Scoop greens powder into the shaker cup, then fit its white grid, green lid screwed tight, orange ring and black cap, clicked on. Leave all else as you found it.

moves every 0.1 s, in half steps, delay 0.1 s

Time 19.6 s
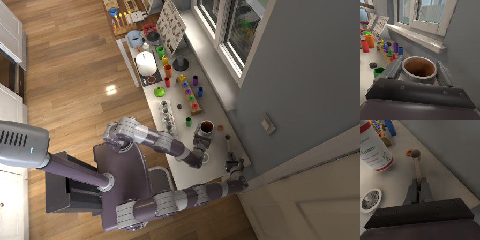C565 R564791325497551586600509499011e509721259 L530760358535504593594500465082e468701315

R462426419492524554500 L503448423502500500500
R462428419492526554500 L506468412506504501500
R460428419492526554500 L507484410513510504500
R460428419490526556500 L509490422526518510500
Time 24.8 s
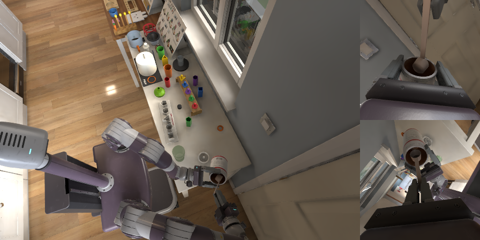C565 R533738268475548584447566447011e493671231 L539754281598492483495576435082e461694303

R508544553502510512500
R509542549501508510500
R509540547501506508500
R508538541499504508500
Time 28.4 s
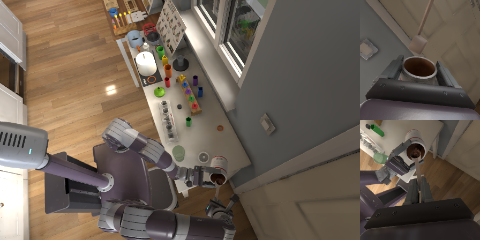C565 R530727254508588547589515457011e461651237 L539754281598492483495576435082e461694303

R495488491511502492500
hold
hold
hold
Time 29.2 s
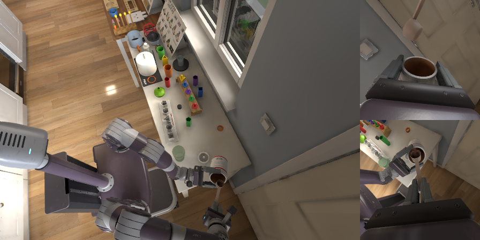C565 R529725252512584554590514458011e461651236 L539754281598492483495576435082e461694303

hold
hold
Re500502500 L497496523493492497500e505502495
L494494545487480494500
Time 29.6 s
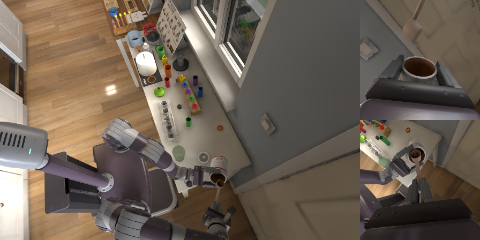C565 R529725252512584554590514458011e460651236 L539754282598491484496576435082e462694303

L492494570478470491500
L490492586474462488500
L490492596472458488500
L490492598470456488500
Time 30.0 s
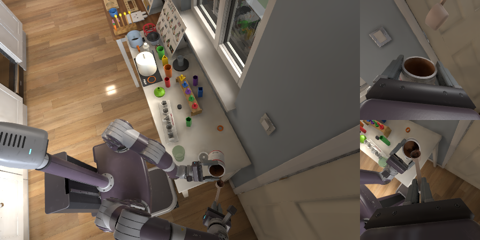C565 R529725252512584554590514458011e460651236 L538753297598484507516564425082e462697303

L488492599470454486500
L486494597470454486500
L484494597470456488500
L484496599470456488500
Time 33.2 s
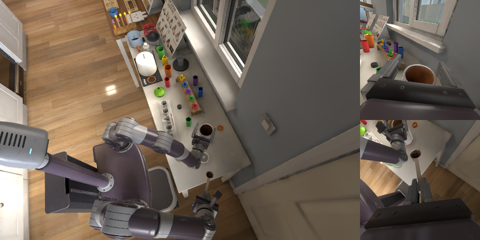C565 R516730266510586550593509465011e447648242 L526759361539508592592501461094e467693319

R435522568495490497500e481490507 L435466582475518520500e433388566
R435522566495490497500 L430486587471514520500
R437524566495488495500 L428500587466510519500
R435524566493488495500 L424506588464504517500
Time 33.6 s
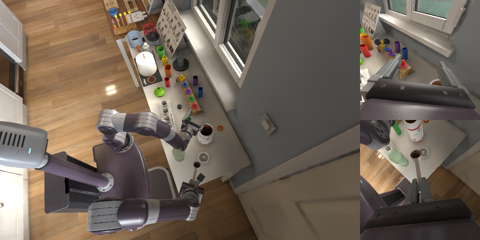C565 R503736280510588547596505472011e441645243 L513753378547531582586504449094e452673333

R435524566493488497500 L422508588462502514500
R436522564495488497500 L423506586463498511500
R440522561495490497500 L423506586463496511500
R451518552497492496500 L423506586465496511500
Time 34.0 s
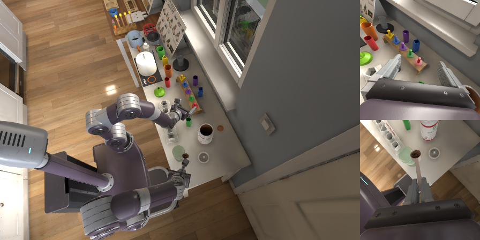C565 R489741293509590544598500480011e439644243 L497755396544556570585498447094e436663344

R463512540498492498500 L423506586465496511500
R479504521 L423504586467494513500
L423504586469496512500
L425504585472498514500
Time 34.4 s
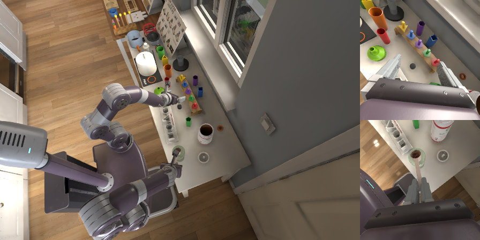C565 R482743300508590542599499484011e439644244 L481756414537575555587493451094e427660353

R500500500 L423506586472500516500
L425518584470504518500
L427534581471508520500
L432556572469510525500
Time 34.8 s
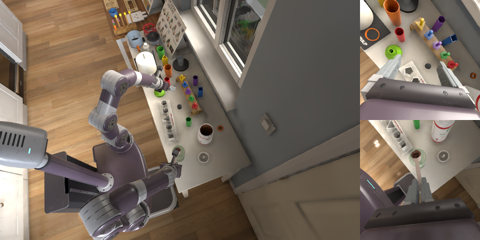C565 R482743301508590543599499484011e439644244 L466759432529589536586492450094e427657372

L438574559470514529500
L446590546468518533500
L455596537470520533500
L467584527476518528500
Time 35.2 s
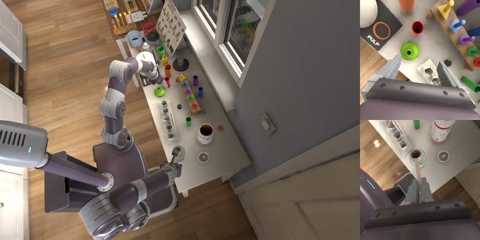C565 R482743301508590543599499484011e439644244 L453775444512599511581497442094e429673392

L479562519483514521500
L489532510492508511500
L498510500
hold
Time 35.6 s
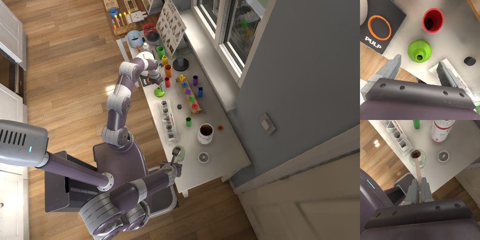C565 R483744301508590542599499484011e439644244 L448786448500600499576499435094e431683399

hold
hold
hold
hold
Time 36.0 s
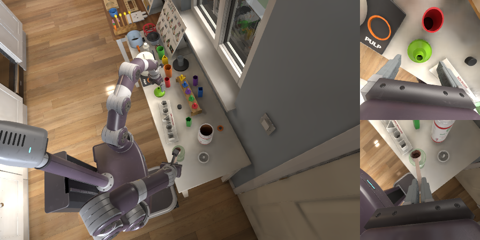C565 R483743301508590542599499484011e439644244 L448786448500600499576500435094e431683398

hold
R501500494 L501498496
L503498495
hold
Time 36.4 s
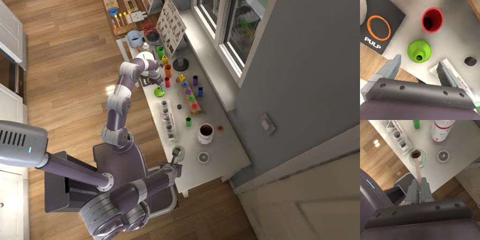C565 R483744300508590543599499484011e439644244 L449786447500600499576500435094e431683398

hold
hold
R500504500501506510500 L498520500502502500500
R502508502505512523500e534498523 L498544502
R507514503508518539500 L499558504
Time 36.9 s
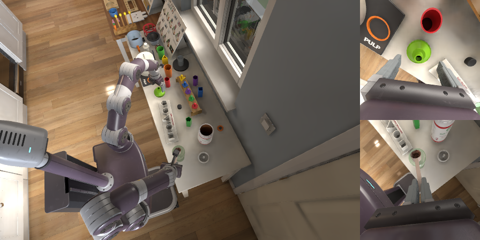C565 R483744301505590543598504481011e442644246 L449789448500600500576500435094e432686400

R509516507509524549500 L501560504
R509520505510526553500 L500552500
R507518503510526555500 L500540498
R504518499510526555500 L497528496
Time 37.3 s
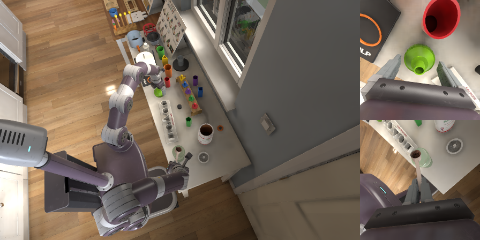C565 R485748302480585549586539467011e459647253 L449801449500600500576500435094e432694403

R502518498508528555500 L497520496
R501518496508528555500
R503516495510528555500 L500500498
R501514496510528555500 L500498498
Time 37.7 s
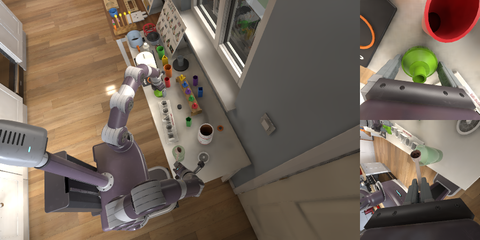C565 R486752302459569559555571456011e476656254 L449805449500600500576500435094e433697403

R499512494510526555500
R499510494508526553500
R499508496508526553500
R497506496508526555500
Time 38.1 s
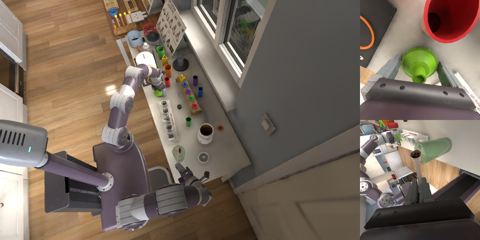C565 R486755301448547572514587453011e490667252 L449805448500600500576500435094e433697404

R497506496510528557500
R497506494510528555500
R497506494510528555500
R495504497508526553500
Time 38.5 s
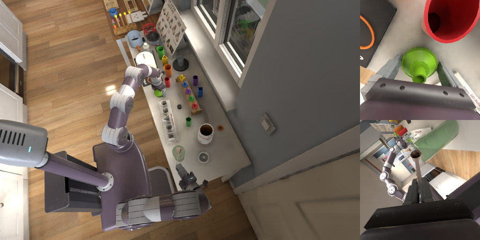C565 R486757300450520584468586460011e500680248 L449805448500600500576500435094e433697404

R495504497508526555500
R493502497508526555500
R493502497510526553500
R495502497508522543500
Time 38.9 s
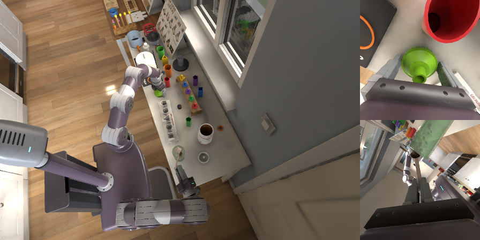C565 R485758300463498593430567474011e506692244 L449805448500600500576500435094e433697404

R497502496505516532500
R497500496503508518500
hold
hold
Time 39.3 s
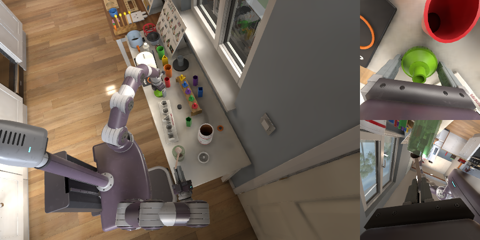C565 R485758300474488596416552483011e507697243 L449805448500600500576500435094e433697404

hold
hold
hold
hold
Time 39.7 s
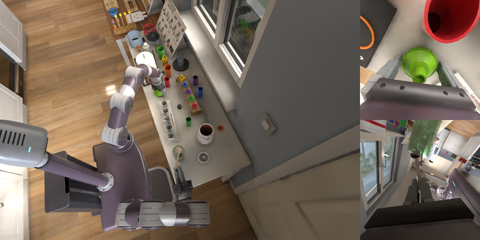C565 R485758300473488596416552483011e507697243 L449805448500600500576500435094e433697404

R502476500500500498500 L500498498500500500460
R513456504501500492500 L500498498500500500460
R544462514501494467500 L498496498500500500460
R578482525504488443500 L498496498500500500490
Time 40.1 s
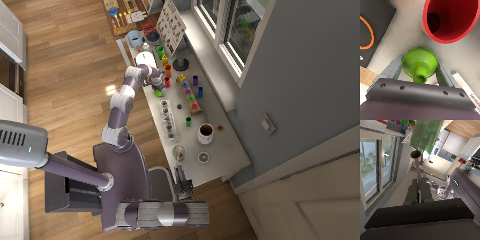C565 R487753301473490596419556483011e505689245 L449805448500600500576500435083e433697404

R600498532506486428500 L500498498500500500490
R606508535507488422500 L500498498500500500490
R608510535506488418500
R608510535506490418500
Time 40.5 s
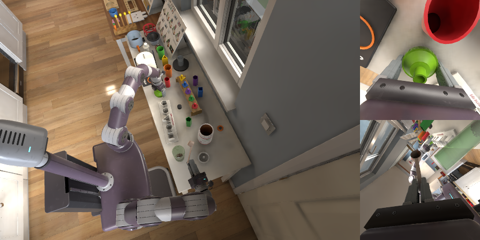C565 R508753309460503592460589480011e506688251 L449805449500600500576500435083e433697404

R608510535506490418500
R610510535506488418500 L500498498
R612514534506488416500
R610520535506488418500
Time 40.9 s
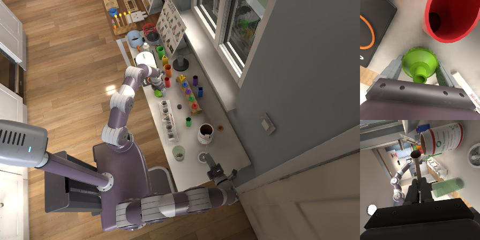C565 R530754317458522588518597485011e509693256 L449805449500600500576500435083e433697404

R606536533506488418500
R601554530506490418500
R584578524506490418500
R567598519506488416500
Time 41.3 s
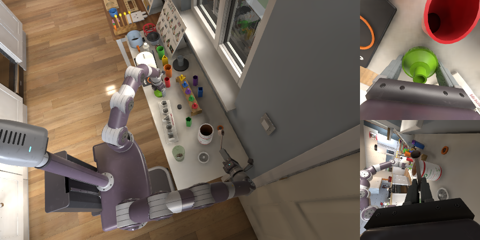C565 R552763324468539586570571494011e513708260 L449805449500600500576500435083e433697404

R552610513506488416500
R542614508506488418500
R531606506506490428500
R523596503504492443500
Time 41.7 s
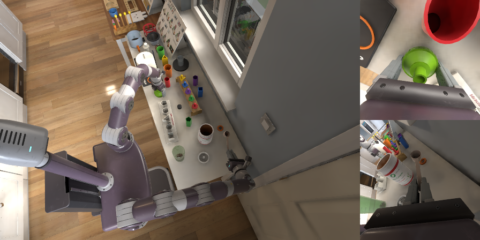C565 R562785328484548587597522506011e513725261 L449805449500600500576500435083e433697404

R512572500501496465500
R504552497
R499534496
R497524496
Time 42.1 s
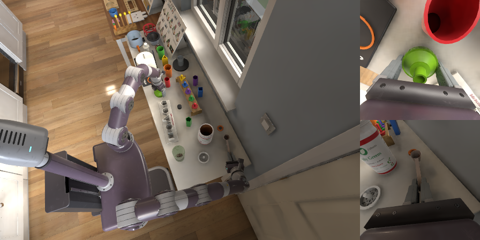C565 R565798328492549587600501509011e512737261 L449805449500600500576500435083e433697404

hold
hold
R498498498
hold
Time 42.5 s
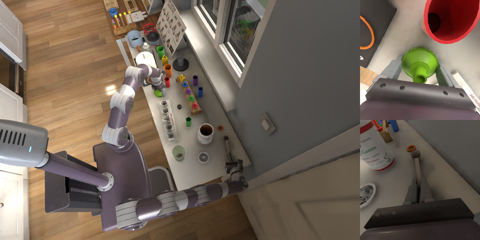C565 R565801328492549587600501508011e512739261 L449805449500600500576500435083e433697404

hold
hold
R497496496
L497496496
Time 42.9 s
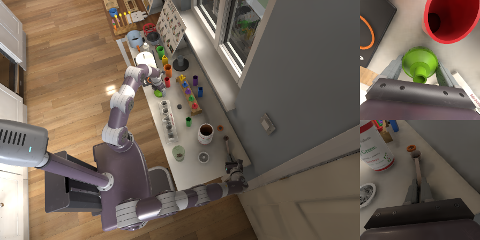C565 R565801328492549587600501508011e512739261 L449805449500600500576500435083e433697404

hold
hold
hold
R498498498502500500540 L498476498
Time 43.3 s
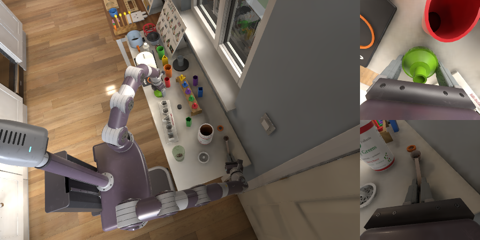C565 R565801328492549587600501508011e512738261 L449805448500600500576500435083e432697404

R498494498502500500540 L499450496502504500500
R497474496500500500540 L500422486502526500500
R491454495500498498511 L500406470500550500500
R462448487498482498500 L500400456498568500500
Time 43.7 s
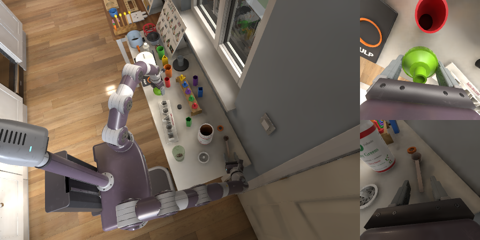C565 R565797328492548587600500509061e512732261 L449791446500600501563501422083e431684399

R430454480496462499500 L500404443498576500500
R409466473493444497500 L502418429498578500500
R398476468493434497500 L502432413498580502500
R394482463492430497500 L502444403498580502500
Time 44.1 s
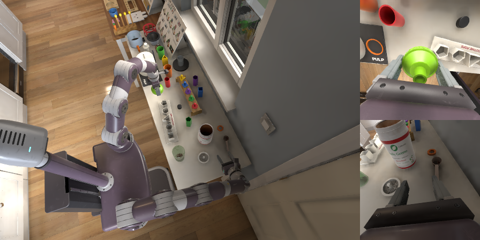C565 R548790323465553577591499542061e512722262 L449774432500600501512501401083e430667386

R402484462492434497500 L504452398496580501500
R419486467493446497500 L501456397496580501500
R438490477496458499500 L501458395498580500500
R465492485498476500500 L503456394498580500500
